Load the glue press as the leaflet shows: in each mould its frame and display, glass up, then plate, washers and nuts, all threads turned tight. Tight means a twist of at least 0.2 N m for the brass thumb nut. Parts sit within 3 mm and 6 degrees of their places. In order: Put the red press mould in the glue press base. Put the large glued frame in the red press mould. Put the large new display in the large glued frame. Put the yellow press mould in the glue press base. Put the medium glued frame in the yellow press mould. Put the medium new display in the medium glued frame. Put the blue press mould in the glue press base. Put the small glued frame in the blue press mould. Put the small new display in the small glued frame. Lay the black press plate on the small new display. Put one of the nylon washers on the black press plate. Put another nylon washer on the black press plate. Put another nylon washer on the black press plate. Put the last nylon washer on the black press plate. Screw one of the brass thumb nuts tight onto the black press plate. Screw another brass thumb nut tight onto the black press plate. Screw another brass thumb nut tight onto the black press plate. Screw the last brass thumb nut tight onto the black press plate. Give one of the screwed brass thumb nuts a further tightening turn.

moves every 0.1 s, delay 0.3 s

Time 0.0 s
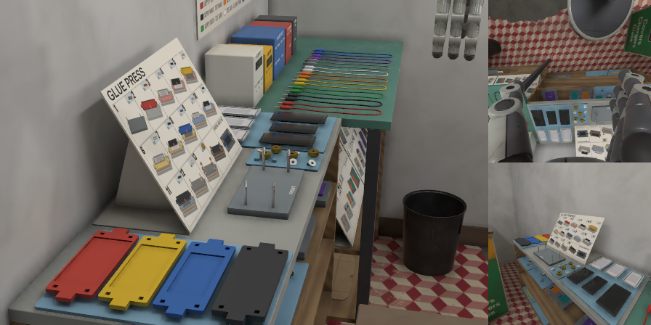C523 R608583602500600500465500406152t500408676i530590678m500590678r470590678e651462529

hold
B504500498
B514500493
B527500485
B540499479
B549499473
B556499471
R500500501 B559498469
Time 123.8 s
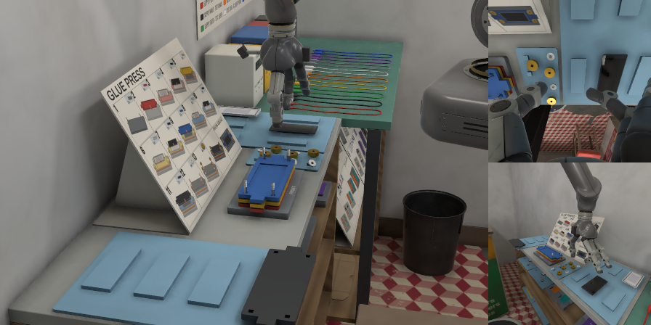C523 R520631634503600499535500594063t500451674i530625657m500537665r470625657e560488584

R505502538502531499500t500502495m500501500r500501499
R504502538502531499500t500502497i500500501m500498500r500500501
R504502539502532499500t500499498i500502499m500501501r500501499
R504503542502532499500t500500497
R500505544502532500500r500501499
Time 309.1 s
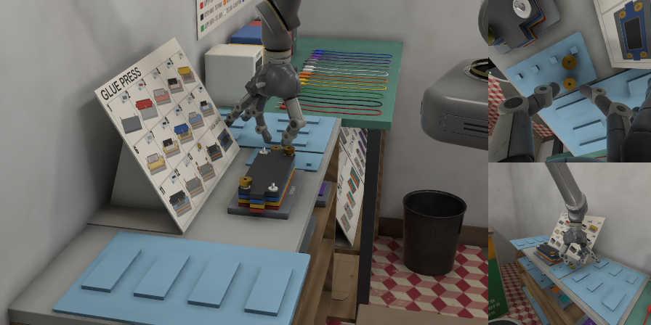C523 R516644620500600500426500568033t500471676i530625657m500527678r470623658e543495568

hold
Rt500504500m500495500
hold
Rt500504500m500495500
Rt500505500m500495500
Rt500505500
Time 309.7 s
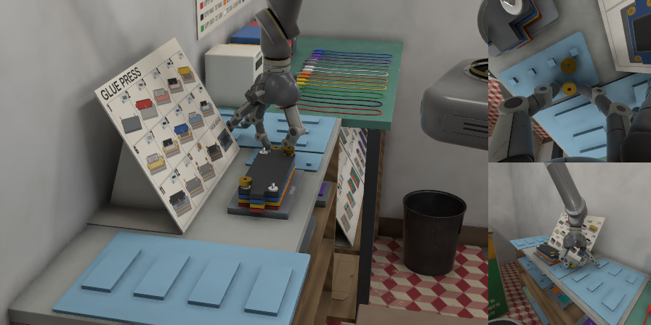C523 R516648620500600500426500568032t500471676i530625657m500526678r470623658e542498569

Rt500505500
Rt500502499m500496499r500501499
Rt500507497i500495504m500488495r500499501
Rt500512495i500493506m500481492r500495504
Rt500514495i500492506m500480492r500491507
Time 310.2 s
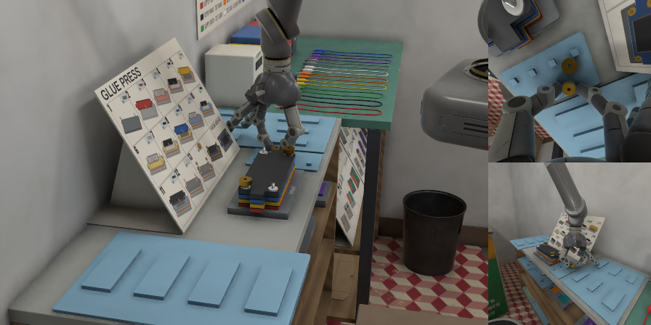C523 R516648620500600500427500568022t500475676i530625657m500520678r470623658e542498569

R500495501t500514495i500492506r500491507
R500484500i500492506r500492506
R500471497i500492505m500480492r500492505
R498459492i500492505r500492505
R498461489500497500500i500492505r500493504
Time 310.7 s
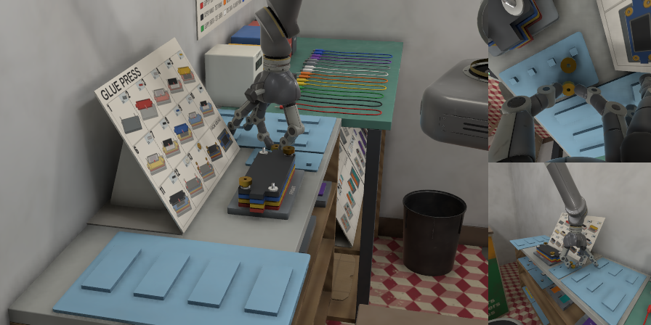C523 R516646620500600500427500568018t500476675i530615664m500518677r470614666e542497569

R498475488500490500500i500492504r500492504
R497488489499481499500i500492504
R497494490499471499500i500493504r500494503
R498495491500462499500r500494503e509493503
R498495489500456500500i500496503e509493503
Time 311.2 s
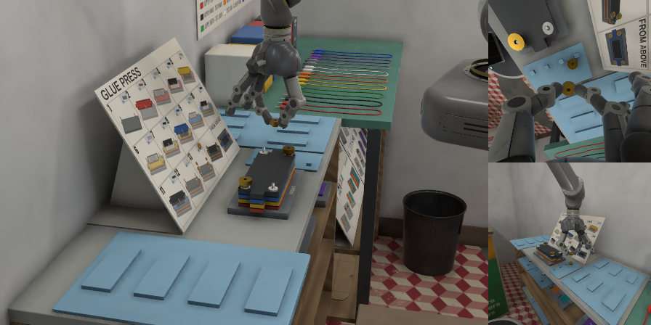C523 R515629615499600500419499559018t500476675i530602672m500518677r470602673e550486561

R497497489500454500500e511493506
R497498489500453500500
R498498490500452499500
R498498489500452500500
R497500489500453500500
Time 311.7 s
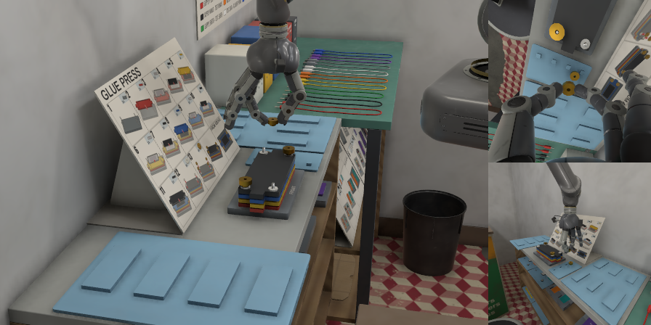C523 R513627609499600500401499483018t500476675i530596676m500518677r470595676e556482563

R497500490500453500500
R497500490500452500500
R498500490500452500500
R498500489500453500500e505499506
R497501488500453500500
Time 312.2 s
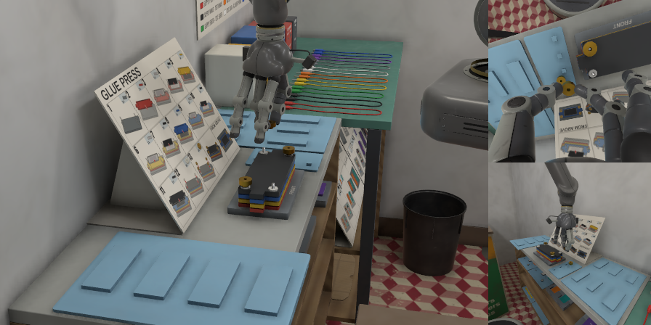C523 R511626603500600500456500410018t500476675i530596676m500518677r470595676e562480568

R497501488500455500500
R497501488500458500500
R497501489500464500500
R498502491499473500500
R498505492499483500500
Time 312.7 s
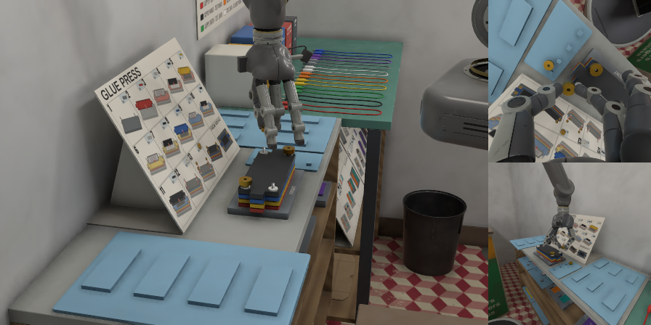C523 R510627597500600500544500410018t500476675i530596676m500518677r470595676e565479572

R498510491500493500500e496505506
R498510491
R499505495
hold
hold
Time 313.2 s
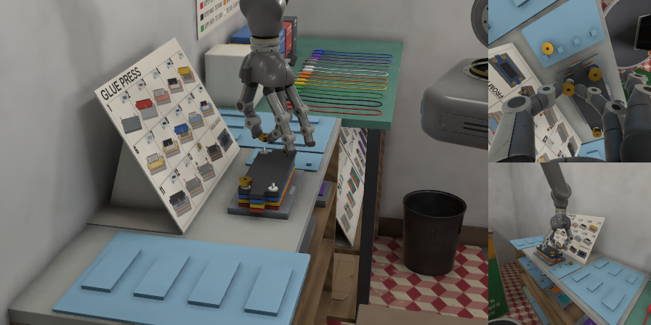C523 R509630591500600500573500432018t500476675i530596676m500518677r470595676e565481576

hold
R500502500500499501500
R500504500
R500505500
R500506500
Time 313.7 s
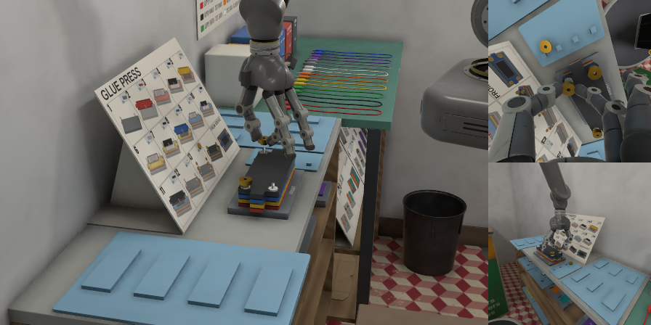C523 R508631591500600500573500432018t500476675i530596676m500518677r470595676e564481576

R500506500
R500505500
hold
hold
R500501500500512500500
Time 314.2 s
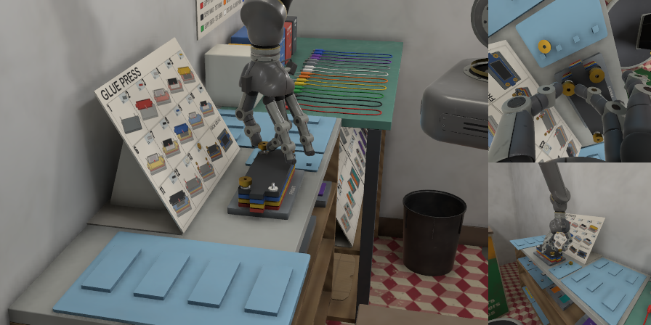C523 R508634591500600500574500432018t500476675i530596676m500518677r470595676e563483577

R500501500500527500500
R500500500500540500500
R500500500500549500500
R500501501500553500500
R501501501500553500500
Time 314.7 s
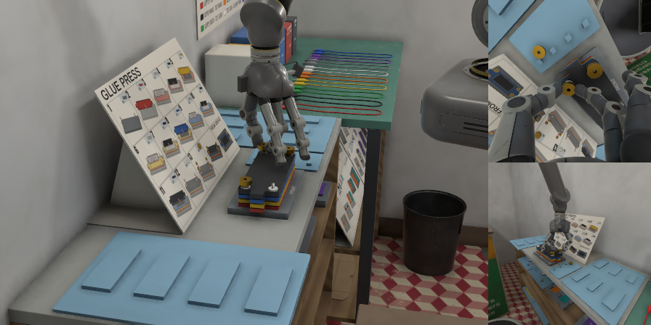C523 R508634591499600500552500414018t500476675i530596676m500518677r470595676e561483576

R501500501500553500500e490500481
R501500501500554500500
R501501500500553500500
R502501500500553500500
R502501500499553500500
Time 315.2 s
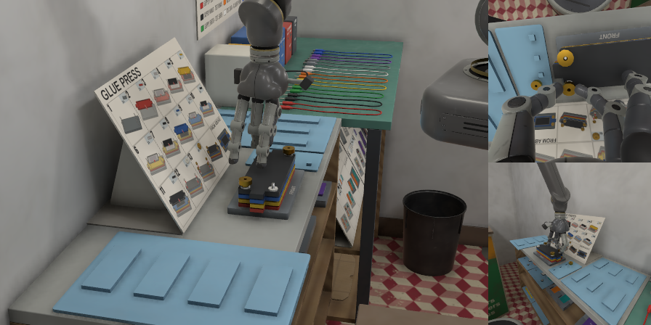C523 R508634591499600500453500412018t500477675i530596676m500518678r470595676e557482566

R502501500499553500500e490504479
R502500500500553499500
R502500499500553499500
R502501499500553500500
R502501499499553500500
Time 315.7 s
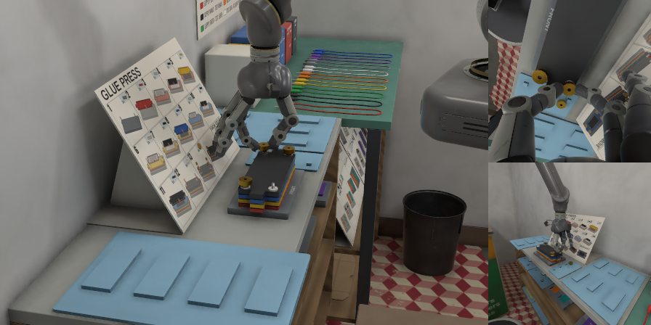C523 R508634591499600500400499496018t500477675i530596676m500519678r470595676e552483556

R502501499499553499500
R502501499500553499500
R502501498500553500500
R502501498499553500500e488512475
R502501498499553499500
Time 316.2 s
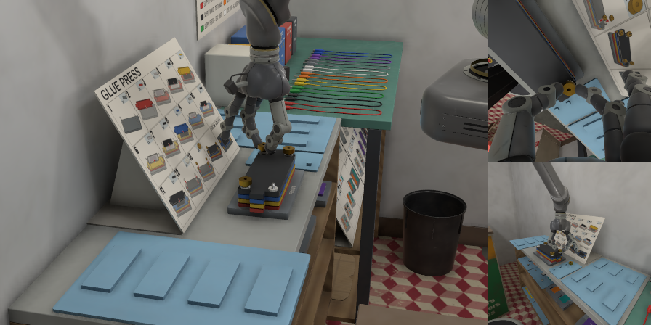C523 R508635591500600500446500584018t500477675i530596676m500519678r470595676e546486545

R501501498500553499500
R501501498500553500500
R501501498499553500500
R501501498499553500500
R501501498500553500500
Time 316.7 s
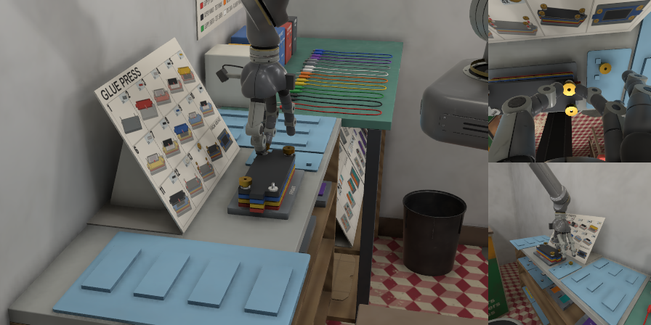C523 R508634591500600500546500589018t500477675i530596676m500519678r470595676e540493531

R501501498500553500500
R500501499499553500500e489526475
R500501499499553500500
R500501499500553499500
R500501499500553500500
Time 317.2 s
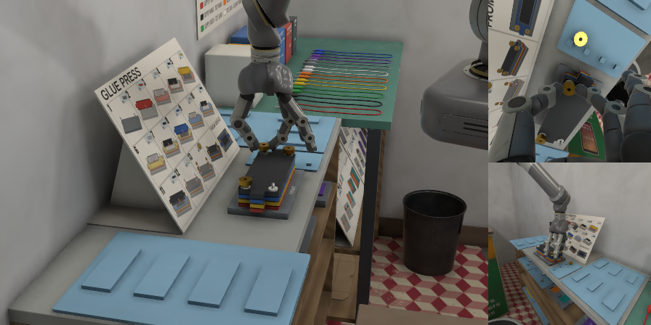C523 R508634591499600500600501505018t500477675i530596676m500518678r470595676e535503518

R500501499500553500500
R500501500499553500500
R500501500499551500500
R501501500500542500500
R501501500500531500500
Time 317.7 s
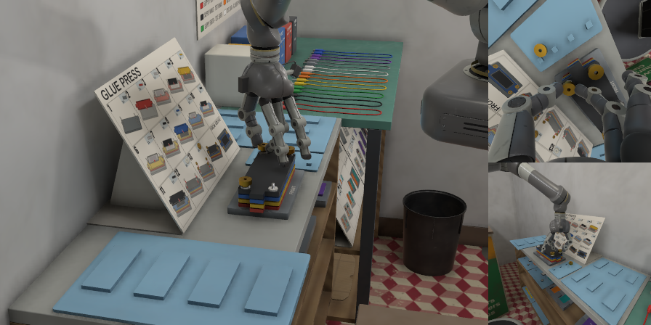C523 R508635591500600500555500416018t500477675i530596676m500518678r470595676e530518506

R501501500500517500500
R501500500500505500500
hold
hold
Rt500509497i500499500m500484494
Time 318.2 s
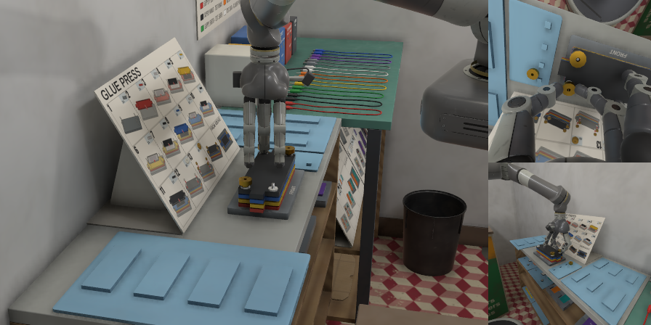C523 R508635591499600500498500400018t500477675i530596676m500518678r470595676e528528501

R501500500500498500500t500503499m500494498
R501500500500487500500t500499500i500501500m500501500
R501500500500474500500t500498500i500501500m500502500
R500500500500461500500t500497500m500503500
R499499500501451500500
R500497500501447500500m500502500
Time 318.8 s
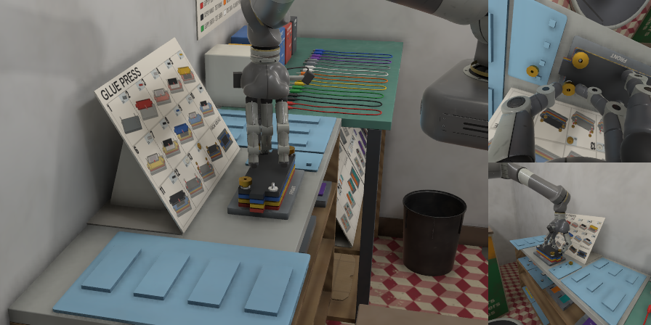C523 R508635591499600500512500401021t500475675i530596676m500520678r470595676e528527502

R501496500500447500500m500501500
R500496500500447500500t500501500i500514492m500503500r500514492
R499495501500446500500t500501500i500521487r500519489e509475517
R500495500500446500500t500500501i500520487r500523485
R501495500500447500500t500499500i500515489r500517488
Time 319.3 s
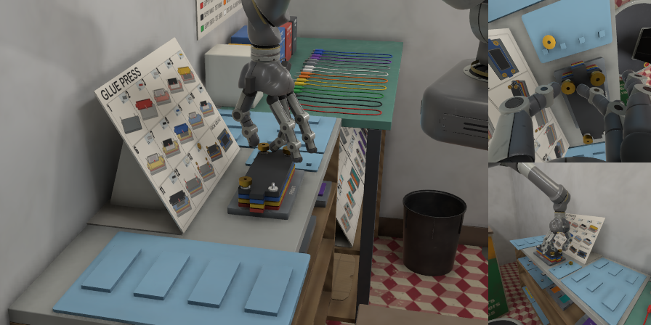C523 R508634591500600500588500453027t500473675i530596676m500523678r470595676e532512510

R500495500500447500500i500510492r500511492
R500495500500447500500
R500495500500447500500i500504497r500502498
R500495500500447500500r500501499
R500496500500447500500
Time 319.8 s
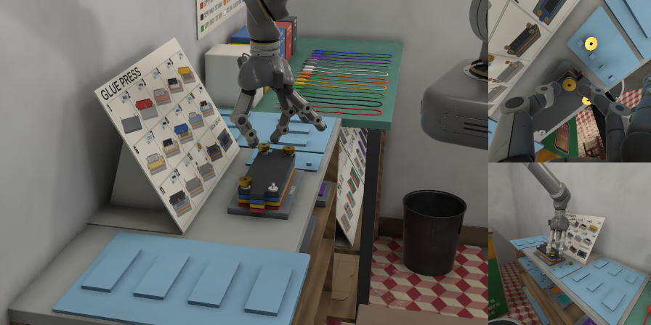C523 R508631591500600500584500554029t500472676i530622659m500525678r470623658e538498521

R500497500500448500500e512486521
R500498500500448500500
R501499500500447500500
R501500501500447500500
R500501501500447500500
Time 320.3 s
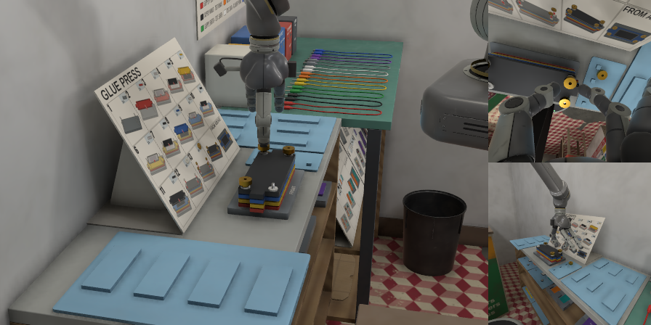C523 R508629591500600500496500600029t500472676i530625657m500525678r470625657e545487534

R500501500500447500500e508494519
R500502500500447500500
R500503500500447500500
R500503500500448500500
R500504500500448500500
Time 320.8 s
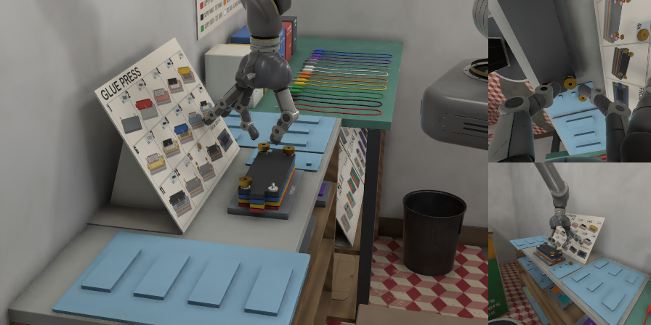C523 R508629591500600500411500546029t500472676i530625657m500525678r470625657e551482547

R501504500500447500500
R500504501500447500500e505501518
R500505501500447500500e504502517
R500505500500447500500
R500504500500447500500
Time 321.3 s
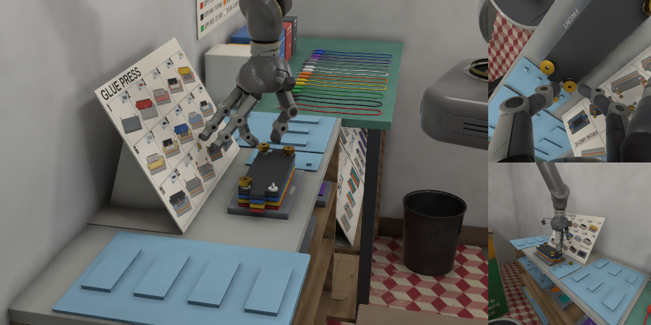C523 R508632591500600500416500446029t500472676i530625657m500525678r470625657e555481558

R501504500500448500500
R501504500500448500500
R500503500500447500500
R500502500500449500500e505502515
R500501500500458500500
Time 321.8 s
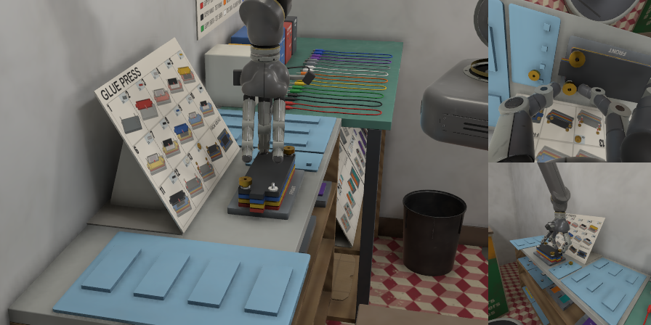C523 R508634591500600500504500400029t500472676i530625657m500525678r470625657e559482569

R500500500500469500500
R500500500500484500500
R500500500500496500500
hold
hold
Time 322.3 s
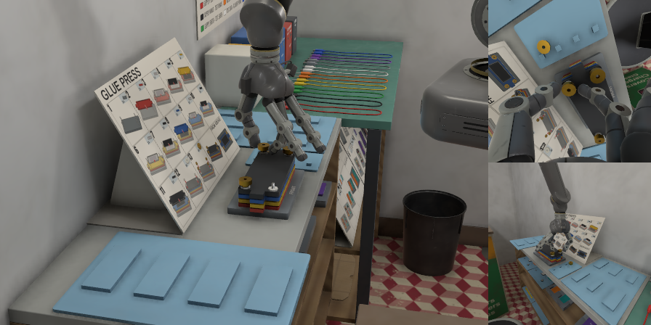C523 R508635591500600500574500433029t500472676i530625657m500525678r470625657e562483577

R500500500500501500500t500504500m500495500
R499500501500502500500
R499500501500503500500t500504500m500495500
R500500500500505500500t500504500m500495500
R500500500500514500500t500504500m500500499
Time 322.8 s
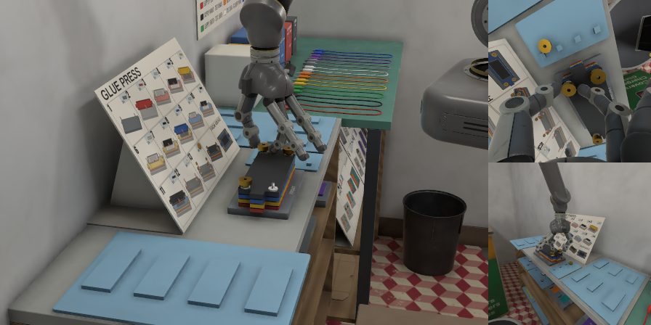C523 R508635591500600500575500433026t500474676i530625657m500523678r470625657e562483577

R500500500500526500500t500503499m500494498
R500500500500539500500t500510496i500497503m500482493r500495504
R500500500500549500500t500517493i500493506m500471487r500493506
R500500500500552500500t500519492i500492507m500469485r500493506
R500499500500553500500t500519492i500492506m500469485r500492506e491499480
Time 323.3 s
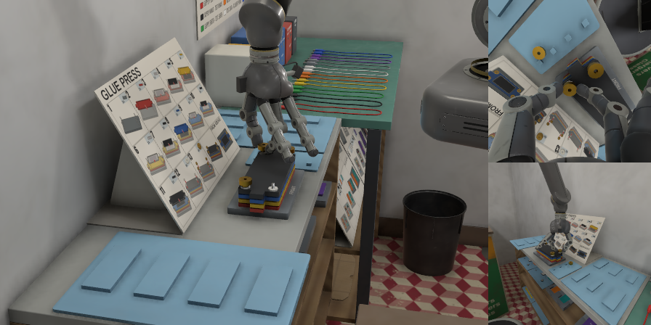C523 R508635591500600500550500413020t500477676i530625657m500521678r470625657e561483575

R500499500500553500500i500492506r500492506
R500499500500553500500i500492506r500492506
R500499500500552500500i500492505m500470486r500492505
R500499500500552500500i500493504r500492505
R500499500500553500500t500519492i500496502r500493504e490502478
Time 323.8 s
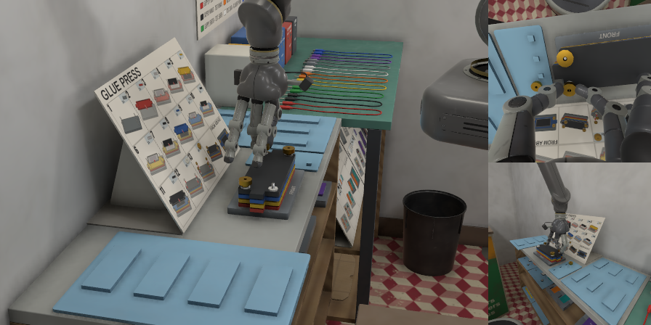C523 R508635591500600500452500412018t500478675i530613666m500519677r470613666e556483566

R501499500500553500500i500494503r500493504
R501499500500552500500i500493504r500494503
R501499500500552500500
R501499500500553499500i500495502r500496502
R501499500500553499500
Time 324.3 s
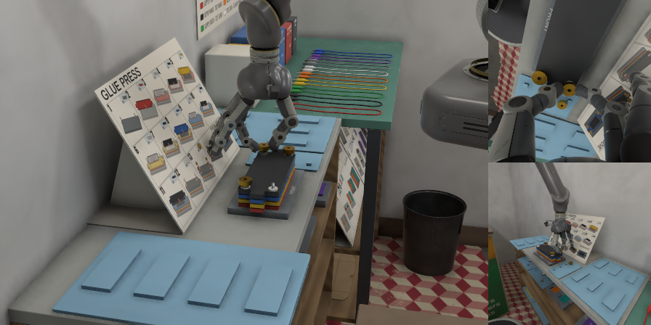C523 R508635591499600500400499497018t500478675i530603672m500519677r470602673e551484556

R501500500500553500500i500498501r500496501e490508476
R501499500500553500500i500498501
R500499499500552500500
R500500499500552500500
R501499499500553500500
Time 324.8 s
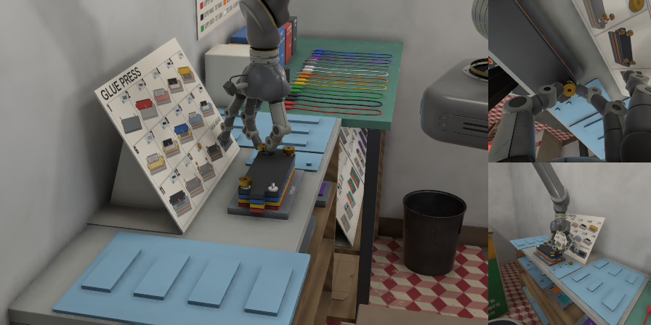C523 R508635591500600500447500585018t500478675i530597675m500519677r470595676e545487544

R500499499500553500500e489515474
R500500499500553500500
R500500499500553500500
R500499499499552500500
R500499499499552500500
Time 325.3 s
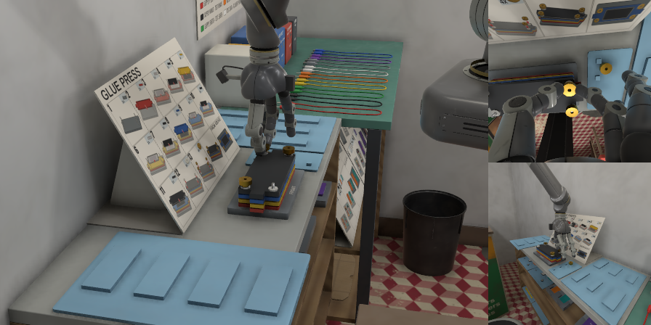C523 R508635591500600500547500588018t500478675i530595676m500519677r470595676e539494531

R500500499500553500500
R500500499500553500500e490525475
R500499499500553500500
R500499500500553500500
R500500500500553500500
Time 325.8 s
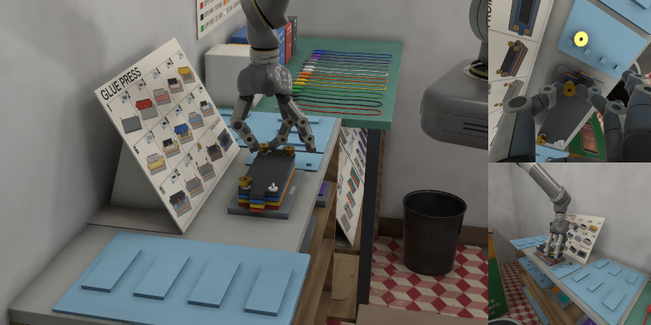C523 R508635591500600500600500505018t500478675i530595676m500519677r470595676e534505518

R500500500500553500500
R500499500500552500500
R500499500500551500500
R500499500500543500500
R500499500500531500500
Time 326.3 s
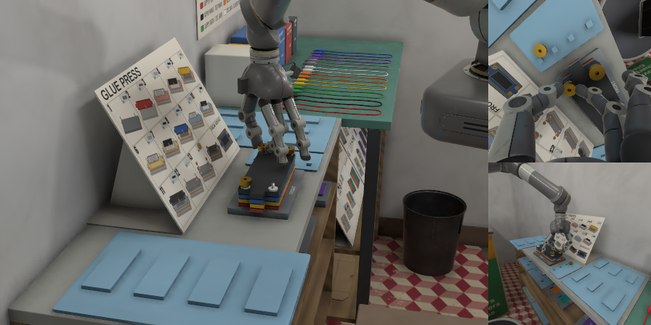C523 R508635591500600500555500416018t500478675i530595676m500519677r470595676e529519506

R500499500500516500500
R500499500500505500500
hold
hold
Rt500510496m500484494
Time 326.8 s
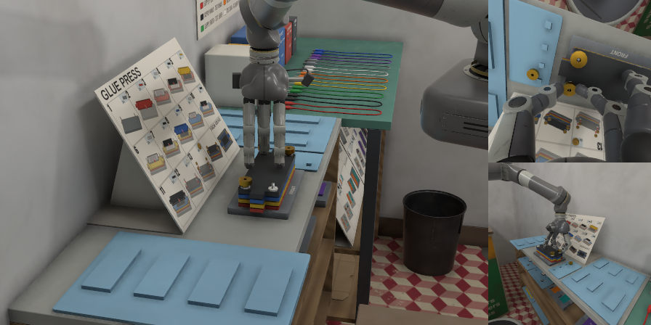C523 R508635591500600500498500400017t500478675i530595676m500519677r470595676e528529501

R500498500500498500500t500499500m500499500
R500499500500487500500t500498500m500501500
R500500500500474500500t500498500m500502500
R500499500500461500500t500498500m500503500e503483508
R500498500500451500500t500498500i500502499r500502499
R501497500500447500500m500502499
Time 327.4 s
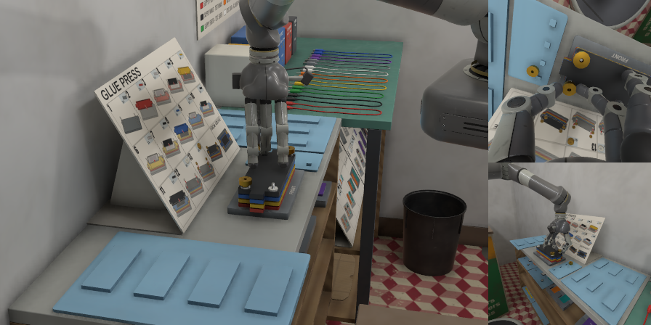C523 R508635591500600500512500401022t500476675i530595676m500521678r470595676e528528502

R501496500500447501500i500505497r500505498
R500496500500447500500i500516491m500501500r500514493
R500496500501446500500i500519489r500517490
R500495500500446500500t500499500i500519488m500501500r500516490
R501494500500447500500i500513490m500501500r500514490
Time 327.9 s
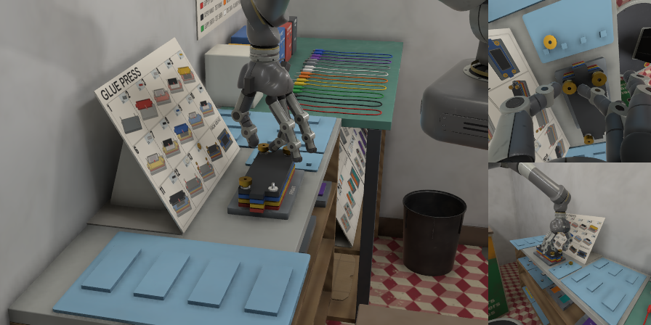C523 R508634591500600500588500453027t500474675i530599674m500524677r470598674e531514509

R500495500500447500500i500508493r500510493
R500495500500447500500r500508494e512478520
R500495500500447500500i500503497
R501496500500447500500r500502498
R500496500500448500500
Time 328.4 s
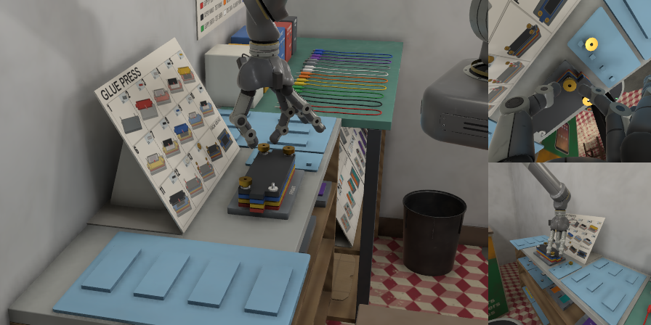C523 R508631591500600500584500554029t500473675i530622659m500525678r470622660e537499521

R500497500500448500500
R500498500500447500500r500503497
R501499501500447500500
R501499501500447500500e510491520
R500500500500447500500
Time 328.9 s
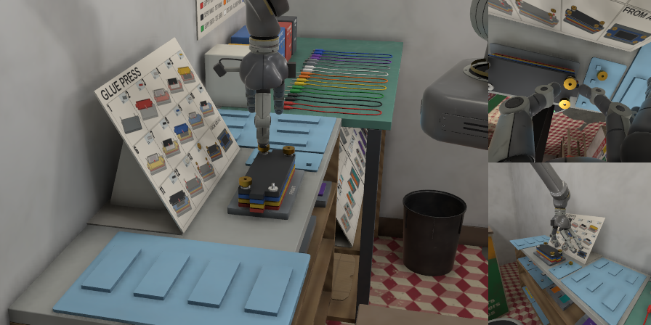C523 R508629591500600500496500600029t500473675i530624657m500525678r470622659e545488534

R500502499500447500500
R500502501500448500500
R500503501500448500500
R500503500500447500500
R500504500500447500500
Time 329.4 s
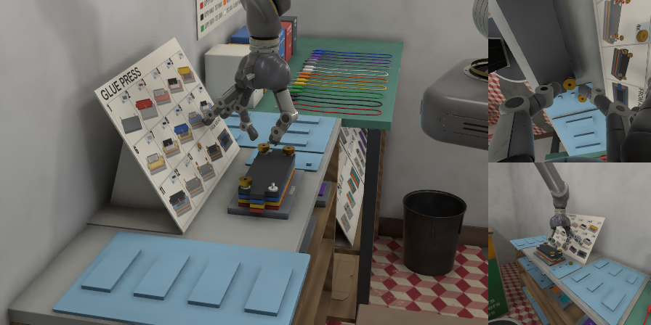C523 R508630591500600500411500546029t500473675i530624657m500525678r470623659e551483546

R501504500500447500500e505500517
R500505500500447500500
R500505500500447500500
R500504501500447500500
R501504501500447500500
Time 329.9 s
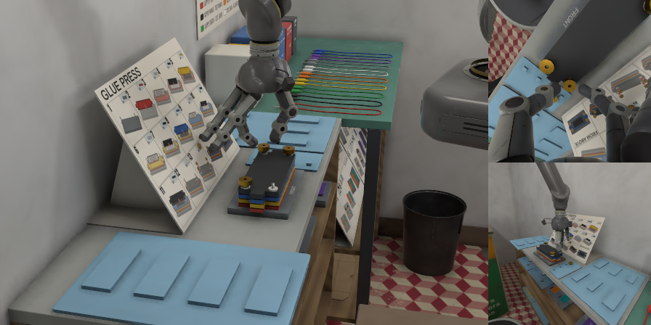C523 R508632591500600500416500446029t500473675i530624657m500525678r470623659e555482558

R500504500500448500500
R500504499500448500500
R500503500500447500500e506502515
R500502500500449500500
R500501500500458500500
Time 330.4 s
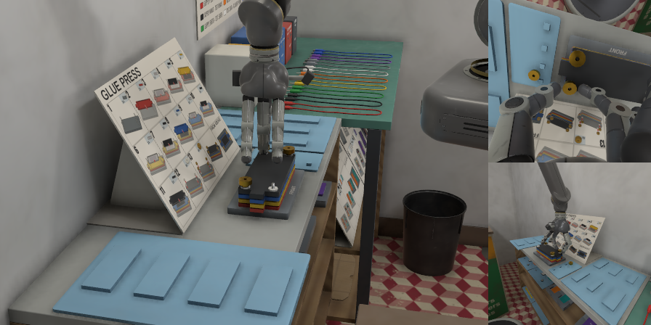C523 R508634591500600500504500400029t500473675i530624657m500525678r470623659e558482569

R500500500500469500500
R500500500500483500500
hold
hold
R500500501500502500500t500503500m500497500r500502498
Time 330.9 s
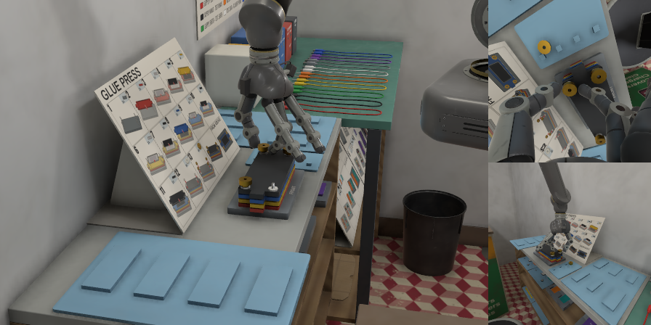C523 R508635591500600500575500433029t500473675i530624657m500525678r470623659e561484577

R501499501500503500500t500504500m500496500
R500499500500503500500m500496500
R500500500500505500500t500504500m500496500
R500500500500514500500t500504500m500496500
R500500500500526500500t500502500m500496499
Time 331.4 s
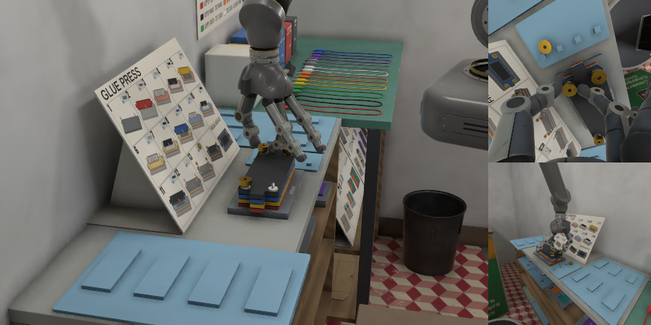C523 R508635591500600500574500433024t500475675i530624657m500523678r470622660e561484577

R500500500500539501500t500509497i500496504m500484494r500500499
R500500500500549501500t500517493i500493506m500473488r500496503
R500500500500552500500t500519492i500493506m500470486r500493505e490499481
R500500500500552500500t500520492i500492506m500469486r500494505
R500499500500553500500i500492506r500496503
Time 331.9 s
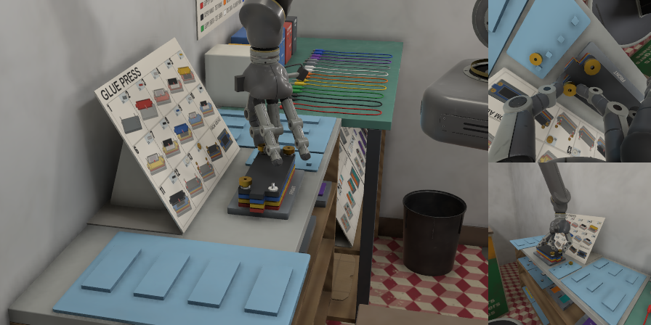C523 R508635591499600500532500405019t500478676i530623658m500520678r470619662e560483574

R500499500500553500500i500492506
R500500500500553500500i500492505r500498501e490501480
R500499500500553500500i500492505
R500499500500552500500i500492505
R500500501500552500500i500492505r500496502
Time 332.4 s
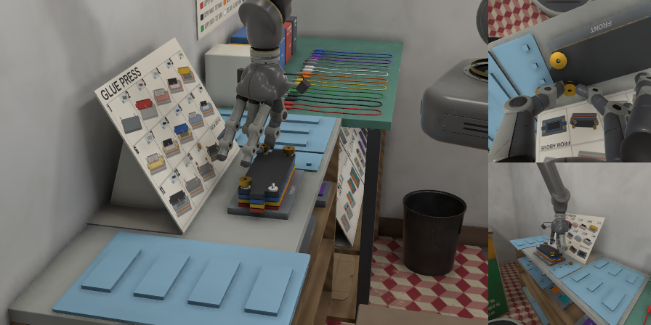C523 R508635591500600500435500424017t500479675i530611668m500520677r470610669e555483564

R500500501500553500500r500495503e490505479
R500500501500553500500r500494503
R500499500500553500500r500495503
R500500501500552500500
R501500501500552500500r500496502e488508477
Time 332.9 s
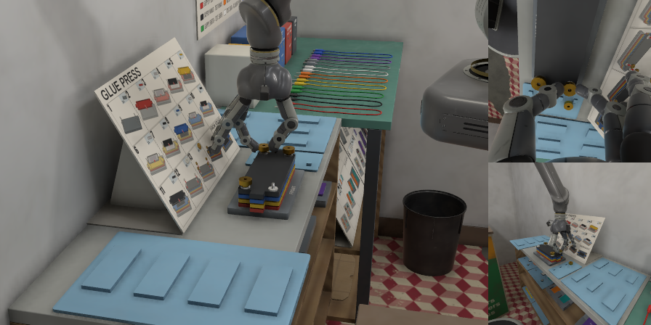C523 R508635591500600500402500518017t500479675i530600675m500519677r470604672e550485553

R501499500500553500500r500498501
R501500500500553500500
R501500500499553500500r500499500
R501500500499553500500
R501500500500553499500e489516473
